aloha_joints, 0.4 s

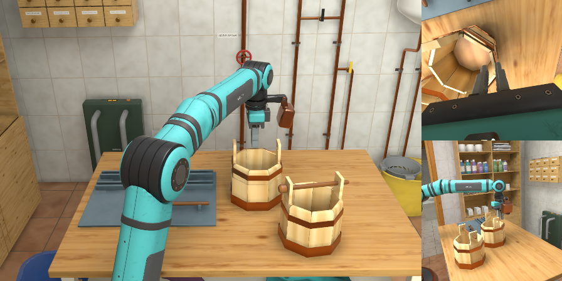R joints 22 19 72 0 88 63, 793 -304 165, 0 0 -100, 100 8 0, 15. Camera -487 -275 829, 89 8 -46, 8 -100 -2
[0.392, 0.338, 1.265, -0.004, 1.534, 1.102, 0.13]

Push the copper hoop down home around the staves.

[0.393, 0.342, 1.318, -0.004, 1.478, 1.101, 0.13]
